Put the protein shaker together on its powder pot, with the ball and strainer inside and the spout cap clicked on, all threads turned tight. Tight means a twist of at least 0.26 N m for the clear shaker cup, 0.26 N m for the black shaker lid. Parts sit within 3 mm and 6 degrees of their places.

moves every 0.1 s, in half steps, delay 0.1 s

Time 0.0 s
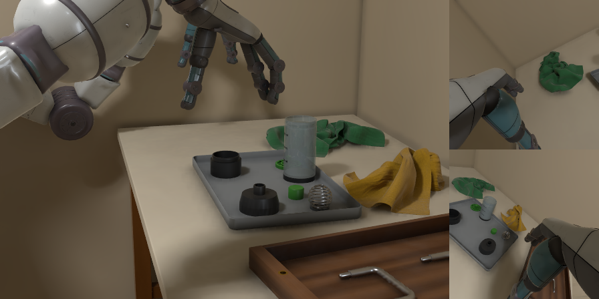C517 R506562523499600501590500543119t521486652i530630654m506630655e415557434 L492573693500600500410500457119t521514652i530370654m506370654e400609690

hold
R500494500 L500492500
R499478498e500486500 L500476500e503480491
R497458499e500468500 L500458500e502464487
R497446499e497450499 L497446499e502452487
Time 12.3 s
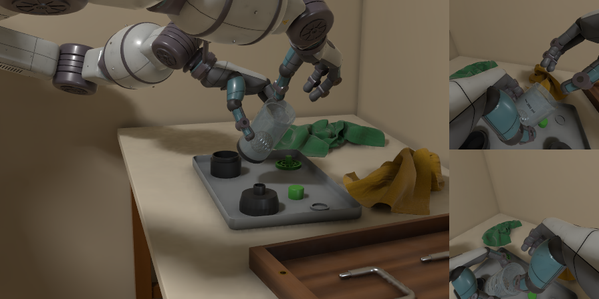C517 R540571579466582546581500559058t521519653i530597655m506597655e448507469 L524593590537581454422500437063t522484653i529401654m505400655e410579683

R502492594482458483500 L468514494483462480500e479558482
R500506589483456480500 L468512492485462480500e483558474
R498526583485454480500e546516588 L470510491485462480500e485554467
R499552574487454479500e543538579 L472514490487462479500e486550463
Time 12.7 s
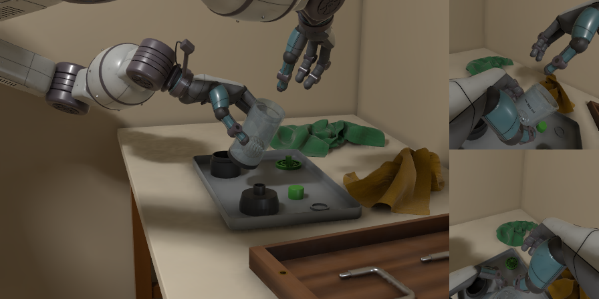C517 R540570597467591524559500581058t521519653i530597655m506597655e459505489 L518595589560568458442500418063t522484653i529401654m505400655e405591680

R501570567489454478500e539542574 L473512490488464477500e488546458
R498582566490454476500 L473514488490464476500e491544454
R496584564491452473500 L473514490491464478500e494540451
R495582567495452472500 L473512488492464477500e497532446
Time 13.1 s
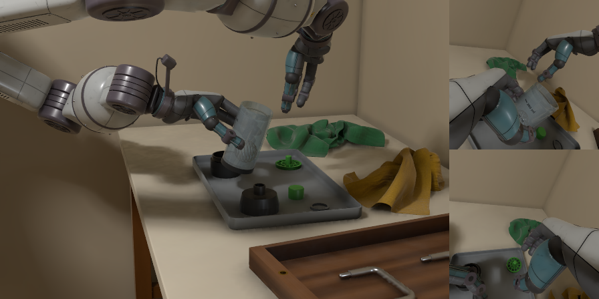C517 R540585611477597506528501596058t521519653i530597655m506597655e467513505 L513597588580553470465500406063t522484653i529401654m505400655e402601672

R496584564498452473500 L473510490494466477500e506510456
R496578558500456475500 L475512487496466476500e516494459
R496564546499464479500 L478512490499466477500e515498451
R497542530501476485500 L479518488499466477500e503520438
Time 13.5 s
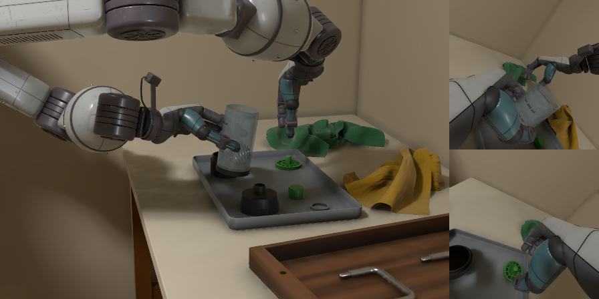C517 R540602623495600500495500600058t521519653i530597655m506597655e472523520 L509598587592537489489499401063t522484653i529401654m505400655e403604663

R498520513 L479528488501468479500e490536432
L482542491503474482500e486534444
L490554495501486491500e485526467
R500498500500500500500 L497550499
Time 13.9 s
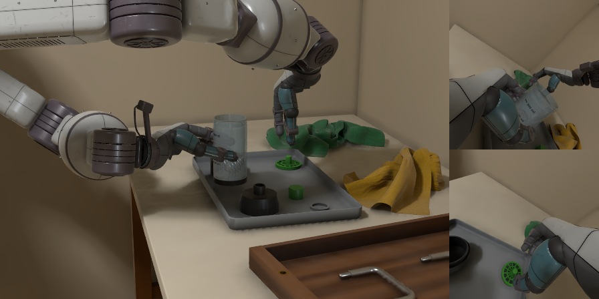C517 R540606626500600500488500599058t521519653i530597655m506597655e473526523 L505606586597524509509500400063t522484653i529401654m505400655e402610650

L501528502
hold
hold
hold
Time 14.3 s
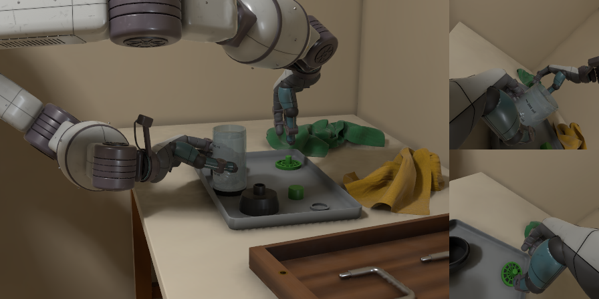C517 R540606626500600500488500599058t521519653i530597655m506597655e473526523 L505609586597524509509500400063t522484653i530401654m506400654e401612649

R503516497t500503500i500496500m500497500
R504532494t500507500i500493500m500493500
R504550494t500510500i500490500m500490500
R504552499t500511500i500493500m500489500
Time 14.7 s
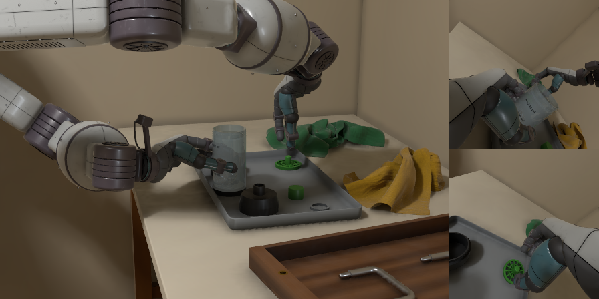C517 R541611625500600500488500599045t521525653i530591655m506590655e473529524 L505609586597524509509500400063t522484653i530401654m506400654e401612649

R502550499t500503500i500494500m500495500
R502536499t500503500i500495500m500496500 Lt500464492m501513497
R500520500i500497500m500499500
Rt501511498i500493498m500495499
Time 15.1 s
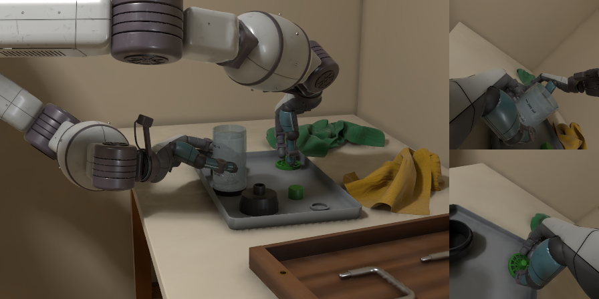C517 R541619625499600500488500599034t521530653i530584655m506584655e474533525 L505609586597524509509500400063t522484653i530401654m506400654e401612649

R500500500t500502500i500499500m499500500 L500504500
Ri500501500m500501500
Rt500498501i500501501m500499500
Rt500503500i500496500m500495500
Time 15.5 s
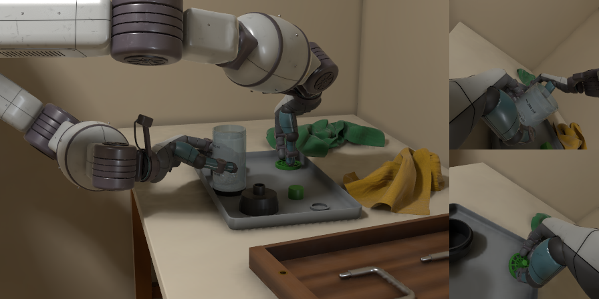C517 R541619625500600500488500599029t521533653i530582655m506583654e474534525 L505609586597524509509500400063t522484653i530401654m506400654e400612649

Rt500505500i500495500
Rt500505500i500494500m500495500
Rt500504500i500495500m500495500
Rt500504500i500495500m500495500
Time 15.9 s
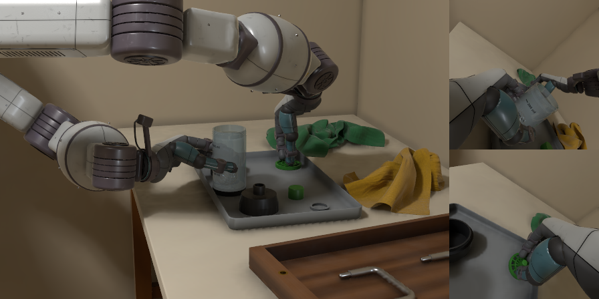C517 R541619625500600500488500599017t522539653i530576655m506576654e474534525 L505609586597524509509500400063t522484653i530401654m506400654e400612649

Rt500504500i500494500m500495500
Rt500504500i500495500m500495500
Rt500504500i500494500m500495500
Rt500499500i500499500m500495500
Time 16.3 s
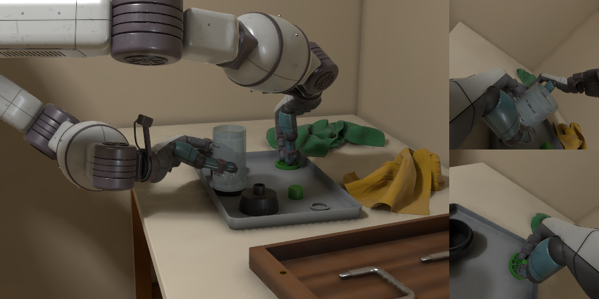C517 R541619625500600500488500599008t522542653i530571655m506570655e474534525 L505609586597524509509500400063t522484653i530401654m506400654e400612649

Rt500499500m500495500
Rt500505499i500496499m500500499
Rt501509498i500494498m500500499
Rt500508498
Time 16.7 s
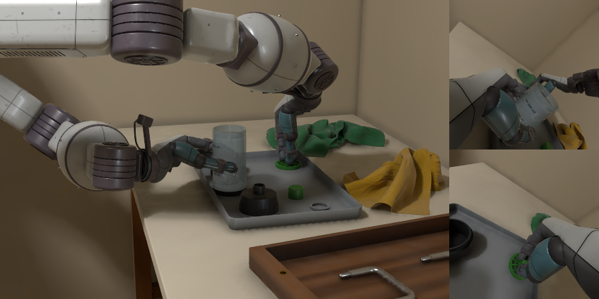C517 R541619625500600500488500599004t521543653i530569655m506567654e474534525 L505609586597524509509500400063t522484653i530401654m506400654e400612649

R500498500i499494498m500498499
R500480500
R499458496
R489434485500494500500t502506499
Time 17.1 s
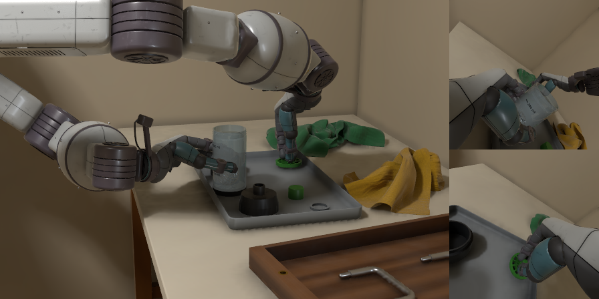C517 R541616625500600500488500599004t520544653i530569655m506567654e473533524 L505609586597524509509500400063t522484653i530401654m506400654e400612649

R475420470498490501500
R465412459496486499500
R460414450494484500500t500507498
R457418447494482500500m501496498
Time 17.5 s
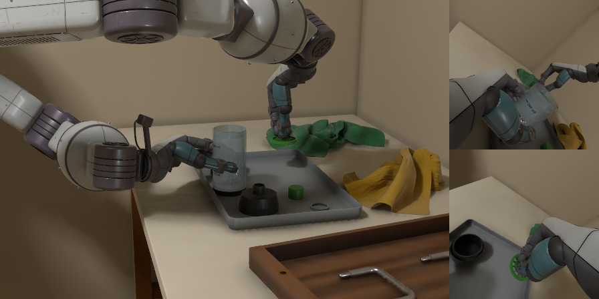C517 R536600619501600498480502598002t523545653i529565654m505568654e472524517 L505609586597524509509500400063t522484653i530401654m506400654e400612649

R455418445494480500500t498507498m501495498 Lt501464493
R451424440494480500500
R447434435494480500500m500496498
R442454426494480500500
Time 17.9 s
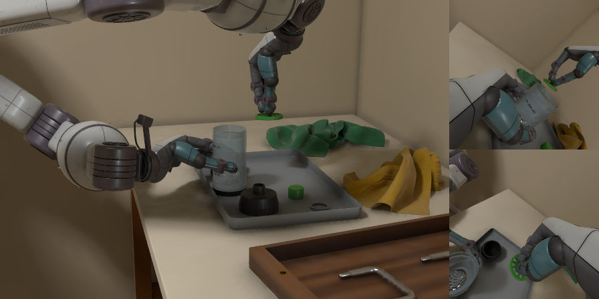C517 R524582605503600494466507594001t523545653i529565654m506569655e466513501 L505609586597524509509500400063t522484653i530401654m506400654e400612649

R436474420494480500500
R433490417494482500500
R436500420494482500500m501494498
R451514440496486501500
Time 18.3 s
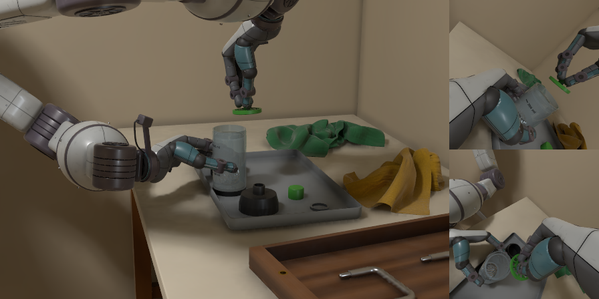C517 R513579590506599491455510589001t523545653i529565654m505569654e461511488 L505609586597524509509500400063t522484653i530401654m506400654e400612649

R471526463496492501500
R489522485t497507498m500496498
R497510497499498503500t497504498i501500500m500497498
Rm500496498
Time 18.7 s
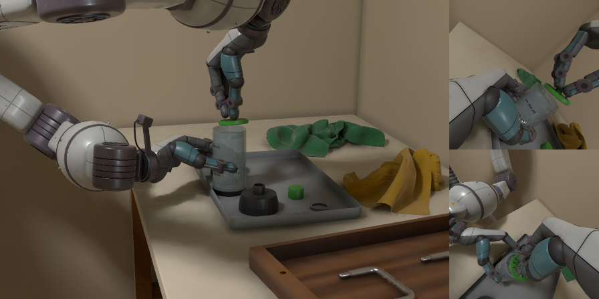C517 R507582584506599490450512586002t522545653i530565654m505569655e457512480 L505609586597524509509500400063t522484653i530401654m506400654e400612649

Rm501494497
R499502498
R496508499502500499500t498502500i499500500m501497499
R491514499504500501500
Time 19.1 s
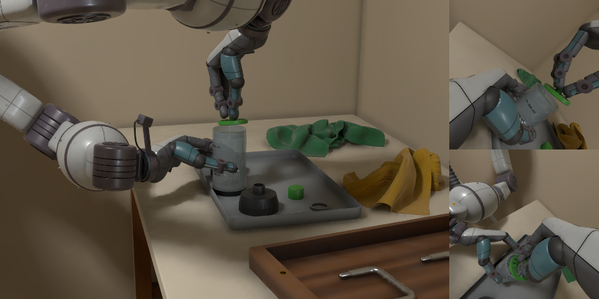C517 R507583584506599491450511586003t522544653i530565654m506569655e457513480 L505609586597524509509500400063t522484653i530401654m506400654e400612649

R491518499504500501500t498504499m500496499
R496516499i500499500m500496498
R500510500t498505498i500498499
Rm500495497
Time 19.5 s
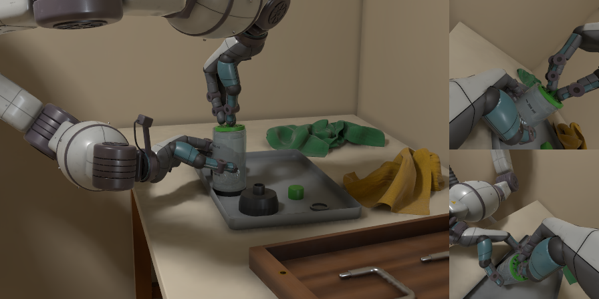C517 R505585584506600492450509586003t522544653i530565654m506569655e456514478 L505609586597524509509500400063t522484653i530401654m506400654e400612649

R501502502m500495498
R499502504i500499500
R498502507
R498502507
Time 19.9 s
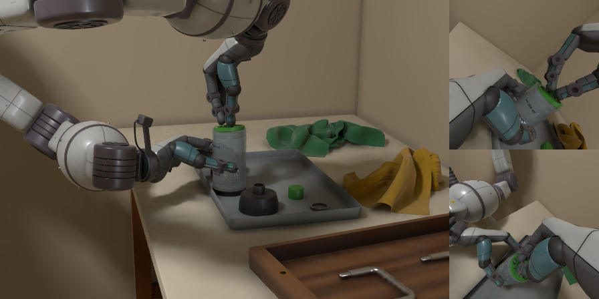C517 R505586584506600492450509586002t522544653i530564654m505569655e456514479 L505609586597524509509500400063t522484653i530401654m506400654e400612649

R497502505
R497502503
R500506500506500504500
R503508497511500507500 Lt502464493
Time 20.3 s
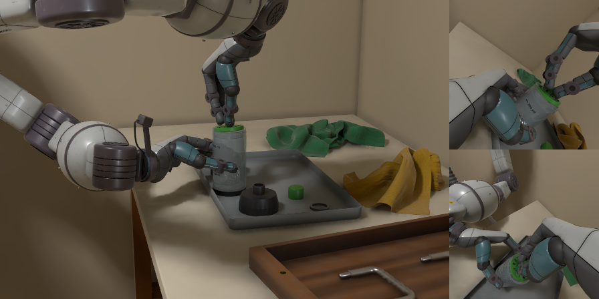C517 R504586585505600494450508586002t522544653i530564654m505569655e457515479 L505609586597524509509500400063t522484653i530401654m506400654e400612649

R506510492515500508500
R506506492515500508500
R504504494
R503506497
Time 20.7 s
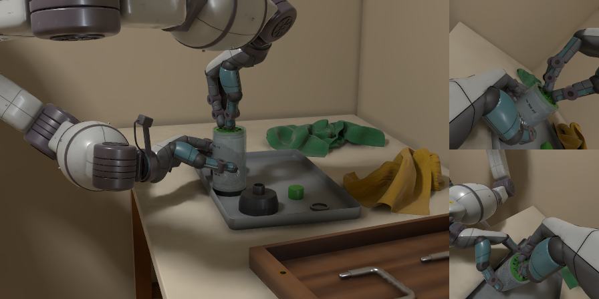C517 R505587584500600502450498586002t522544653i530564654m505569655e456518477 L505609586597524509509500400063t522484653i530402654m506400654e400612649

R501510497
R501510497
R502508499
R502506499
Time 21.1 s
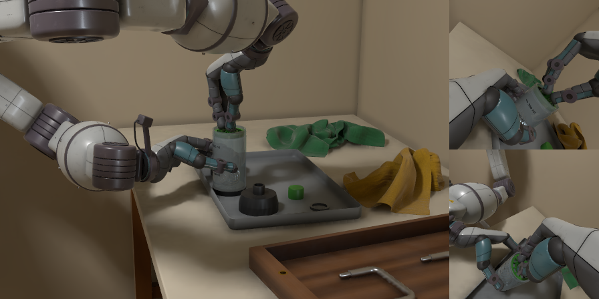C517 R505588584500600503450498586002t522544653i530564654m505569654e456519476 L505609586597524509509500400063t522484653i530402654m506400654e400612649

Rt497506498i500498499m501495498
R502504499t498507498
hold
Rm500496498
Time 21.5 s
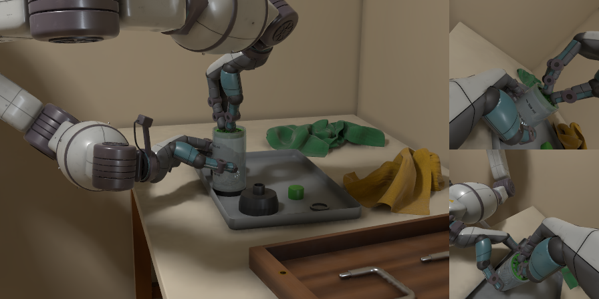C517 R505588584500600503450498586001t522544653i530563653m506569654e456519476 L505609586597524509509500400063t522484653i530402654m506400654e400612649

Rt498505499m500497499
R502504499500502500500t499502500i500499500m500499500
R500504500500506500500t500499500i500501500m501500500
R500502500500506500500
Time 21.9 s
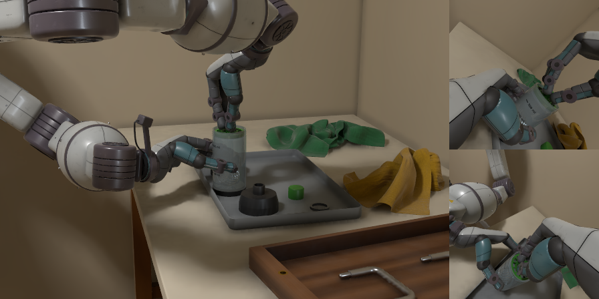C517 R505588584500600503451498587002t521544653i530563653m505569655e456519476 L505609586597524509509500400063t522484653i530402654m506400654e400612649

R502496499501506502500t500499500i500502500m500501500
R502480499
R504462494500502500500t500497499i500504500m500503499
R518450471499514498500t500493499i500511500m500509499
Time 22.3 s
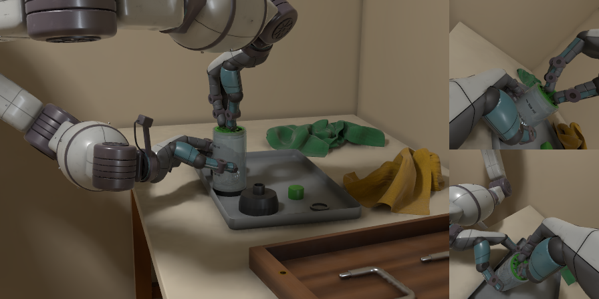C517 R506585583500600503454497589006t522542653i530566653m506571655e455518475 L505609586597524509509500400063t522484653i530402654m506400654e401612649

R534448444498532501500t500490500i500515501m500512499
R547462419498550501500t500489500i500515501m500511500
R552486414498560501500t500489500i500513501m500510500
R543532427498566501500t500489500i500512500m500510500
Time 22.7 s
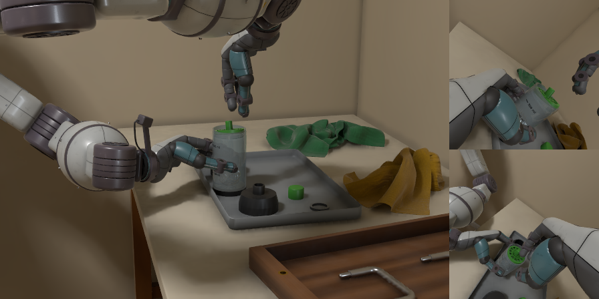C517 R514577569500600502484499599035t521530653i530584654m506585654e446516464 L505609586597524509509500400063t522484653i530402654m506400654e400612649

R532574450500568500500t500489500i500512500m500510500e459532446
R523600467500566500500t500489500i500511500m500511500e467532458
R515604476499560498500t500489500i500511500m500511500e475524470
R510588484499548498500t500488500i500511500m500511500e482520478
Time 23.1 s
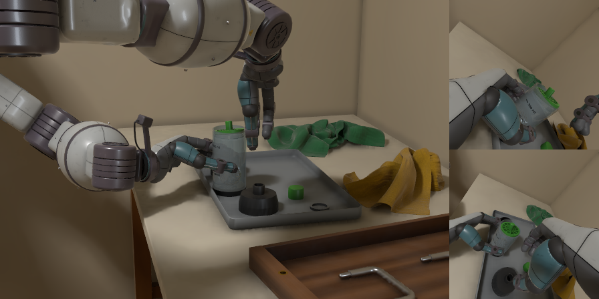C517 R519592561499600501526499597059t521518653i530597654m506597654e441521456 L505609586597524509509500400063t522484653i530402654m506400654e401612649

R506566487499536498500t500488500i500511500m500510500
R504538494499520498500t500489500i500511500m500511500
Rt500491500i500509500m500509500
Ri500506500m500506500
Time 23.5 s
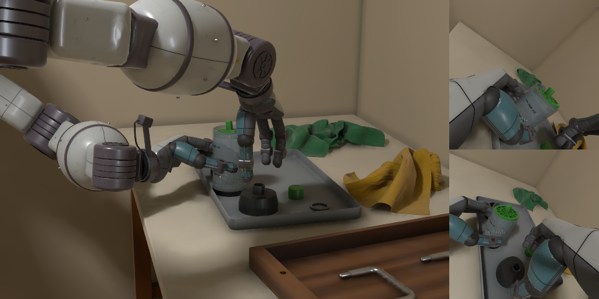C517 R521603559500600501546500589087t521503653i530611654m506611654e438523453 L505609586597524509509500400063t522484653i530402654m506400654e400612649

Rt500499500
R500506500
R498524501
R496544501
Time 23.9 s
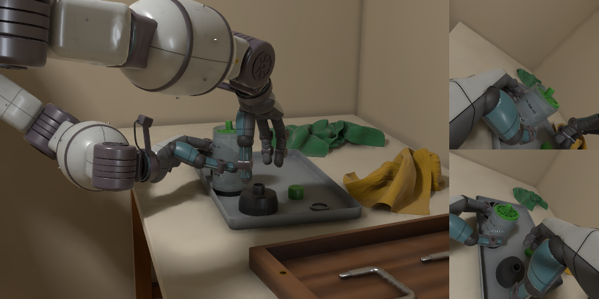C517 R520605559500600500546500589094t521501653i530615654m506615654e439524453 L505609586597524509509500400063t522484653i530402654m506400654e400612649

R496560501
R498568501
R500562500
R500546500500498500500
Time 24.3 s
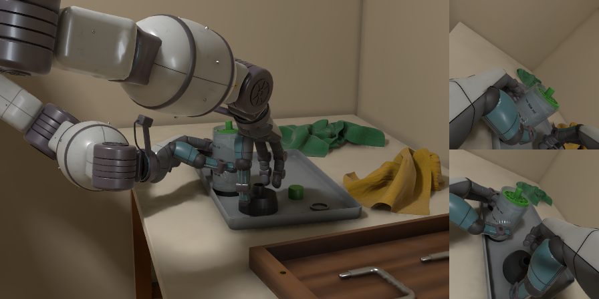C517 R520618559500600500546500589094t521501653i530615654m506615654e441526455 L505609586597524509509500400063t522484653i530402654m506400654e400612649

R500524500 Lt502463492i500522497m499512498
hold
hold
hold
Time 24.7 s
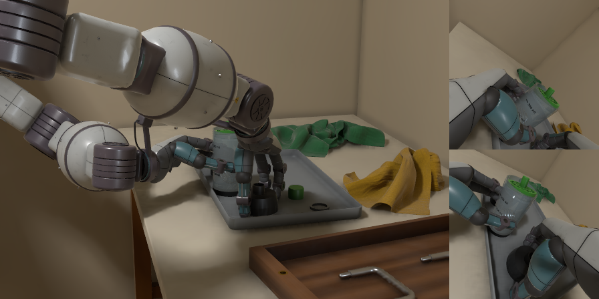C517 R520621559500600500545500589094t521501653i530615654m506615654e441526456 L505609586597524509509500400063t522484653i530402655m506400654e400612649

R503480501t500505500i500496500m500496500
R501458502500502500500t500509500i500492500m500493500
R499430503500504500500t500511500i500490500m500490500
R497410505497508499500t500511500i500489500m500489500
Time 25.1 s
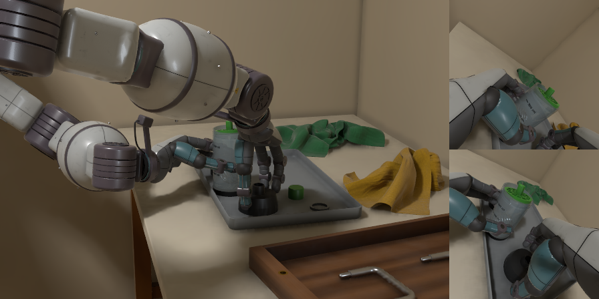C517 R520613559500600500546500589079t521509653i530607654m506608654e440524454 L505609586597524509509500400063t522484653i530402655m506400654e400612649

R494398513497520497500t500511500i500489500m500489500e480478483
R487400523496534493500t500511500i500489500m500489500e484476489
R482406529493544492500t500510500i500489500m500489500e491468497
R482408535492550490500t500509500i500489500m500489500e504460513
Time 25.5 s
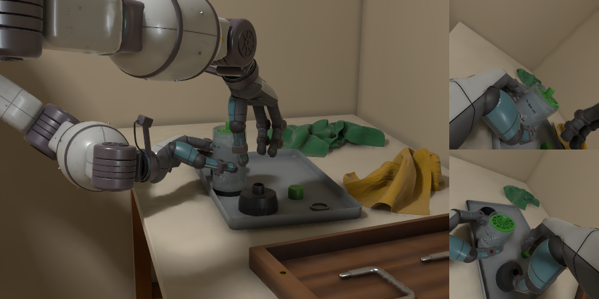C517 R517593563504600497564500577051t521522653i530593654m506594654e437519452 L505609586597524509509500400063t522484653i530401655m506400654e401612649

R478420547491554490500t500509500i500489500m500489500e520458529
R472432562491558490500t500509500i500494500m500490500e540446556
R466458576489558491500t500508500i500495500m500495500e558434586
R460484589487556492500t500502500i500496500m500497500e572428615
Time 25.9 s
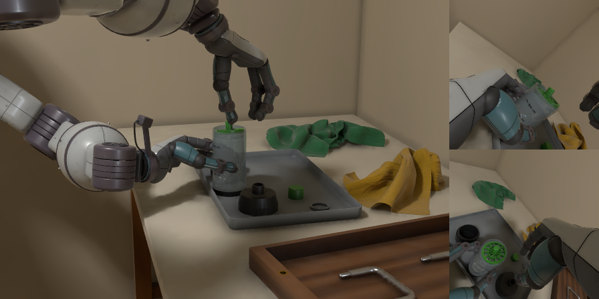C517 R512578574507599489589498545029t521533653i530583655m506581654e443508462 L505609586597524509509500400063t522484653i530401655m506400654e401612649

R460506585487546494500t500503500i500497500
R468510569490536495500t500501500
R482508540493522498500t500499500
R493504517t500501500
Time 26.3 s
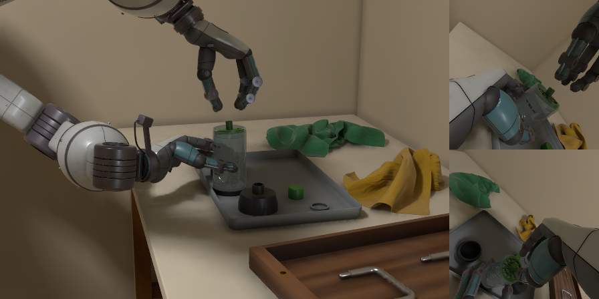C517 R505579588507598480598497520026t521534653i530580655m506580654e454498483 L505609586597524509509500400063t522484653i530401655m506400654e401612649

Rt500503500i500498500m500499500
Rt500500501i500500501m500500501
Rt500501500i500501500m500501500
Ri500501500m500501500
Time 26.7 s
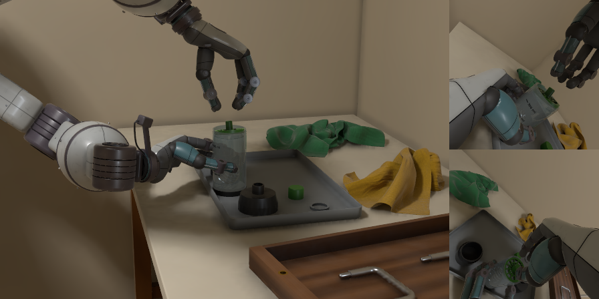C517 R505579588507598480598497519025t521535654i530580655m506580655e454498484 L505609586597524509509500400063t522484653i530401655m506400654e401612649

hold
hold
Rm500499500
R501502502
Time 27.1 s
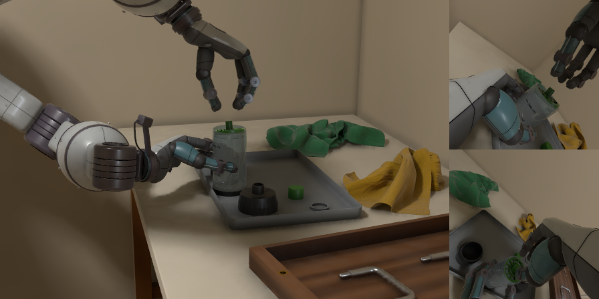C517 R505579588507598480598498519024t522536653i530580655m506581655e454498484 L505609586597524509509500400063t522484653i530401655m506400654e401612649

hold
hold
R503518497
R506536492502500499500
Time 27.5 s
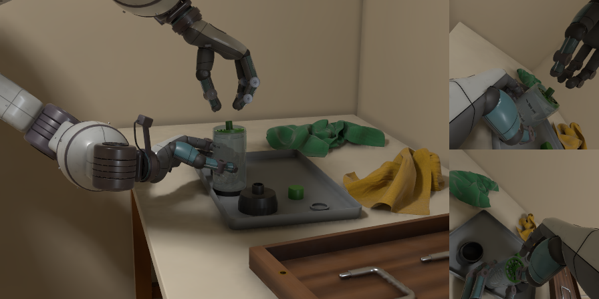C517 R505579588507598480598497520024t522536653i530580655m506580655e455498484 L505609586597524509509500400063t522484653i530401655m506400654e401612649

R505546490
R503540491
R503524495
hold
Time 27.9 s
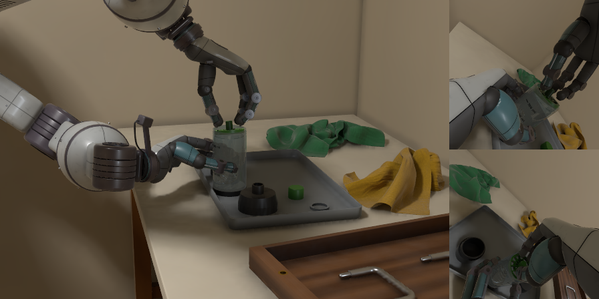C517 R506588586507598480598497519024t522536653i530580655m506580655e455501484 L505609586597524509509500400063t522484653i530401655m506400654e401612649

hold
R500502500
hold
hold
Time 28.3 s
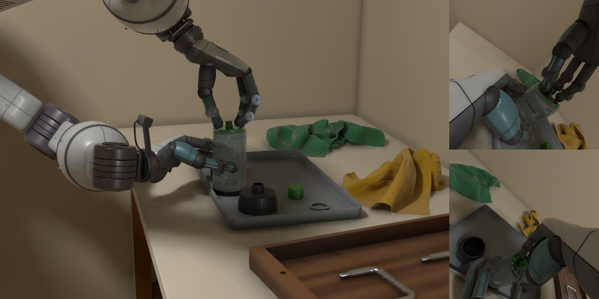C517 R506588586507598480598497519024t522536653i530580655m506580655e455501484 L505609586597524509509500400063t522484653i530401655m506400654e401612649

hold
hold
hold
R501500497t500503500i500496500m500496500
